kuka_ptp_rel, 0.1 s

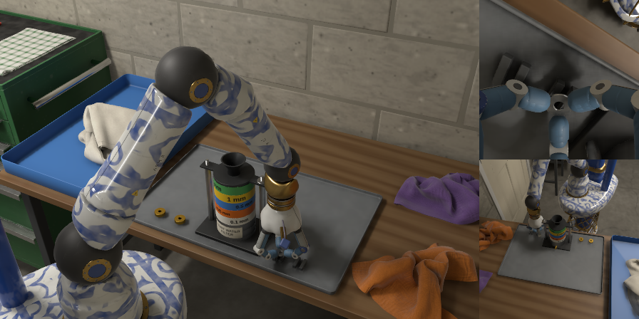R joints 11 31 7 118 -7 32 -112, 463 -34 20, 0 0 -100, -40 92 0, 18, tips 0 -17 132, 15 8 132, -15 8 132. Torso joints 499. Base. Camera -129 -690 912, 49 65 -58, 79 -61 -3

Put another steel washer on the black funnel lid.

PTP_REL {A1 0.73, A2 -1.66, A3 0.40, A4 -0.26, A5 0.33, A6 1.90, A7 -0.67}
GRIP(3.4)
